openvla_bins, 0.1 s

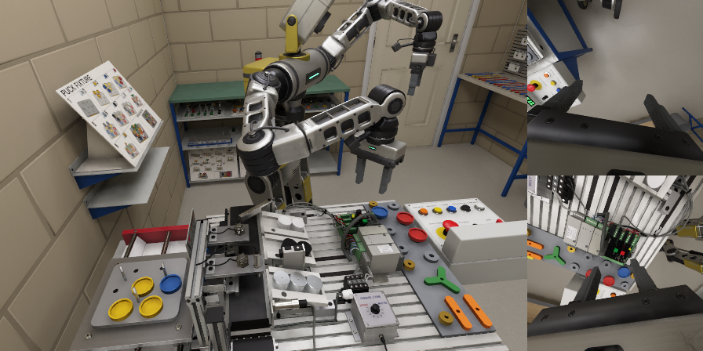R 268 19 751, 4 85 53, -67 -37 64, 54. L 539 -317 1078, 4 85 53, 53 -47 71, 110. Base. Camera 1485, -4 -85 -53

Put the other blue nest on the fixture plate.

140 125 142 128 124 125 124 128 128 128 128 128 128 255 128 128 128
